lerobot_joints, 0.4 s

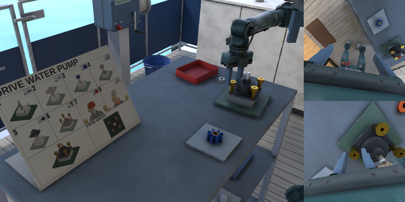R joints 81 63 -81 102 -94 92 110, 452 -325 963, 0 0 -100, -95 -32 0, 38. L joints 120 17 -82 67 -68 115 -123, 472 89 1268, 0 0 -100, 0 -100 0, 110. Torso joints 411. Base. Camera 860 672 1510, -8 -85 -53, -100 9 1
{"right_j1.pos": 81.0, "right_j2.pos": 63.1, "right_j3.pos": -81.3, "right_j4.pos": 102.2, "right_j5.pos": -93.9, "right_j6.pos": 91.8, "right_j7.pos": 109.9, "right_grip.pos": 35, "left_j1.pos": 120.2, "left_j2.pos": 17.3, "left_j3.pos": -82.4, "left_j4.pos": 66.9, "left_j5.pos": -68.0, "left_j6.pos": 115.5, "left_j7.pos": -123.4, "left_grip.pos": 100, "t1.pos": 410.6, "forward.pos": 0.0, "left.pos": 0.0, "turn_left.pos": 0.0}

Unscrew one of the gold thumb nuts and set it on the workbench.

{"right_j1.pos": 79.5, "right_j2.pos": 62.9, "right_j3.pos": -79.4, "right_j4.pos": 102.1, "right_j5.pos": -94.3, "right_j6.pos": 92.5, "right_j7.pos": 152.6, "right_grip.pos": 15, "left_j1.pos": 120.2, "left_j2.pos": 17.3, "left_j3.pos": -82.4, "left_j4.pos": 66.9, "left_j5.pos": -68.0, "left_j6.pos": 115.5, "left_j7.pos": -123.4, "left_grip.pos": 100, "t1.pos": 410.6, "forward.pos": 0.0, "left.pos": 0.1, "turn_left.pos": 0.0}
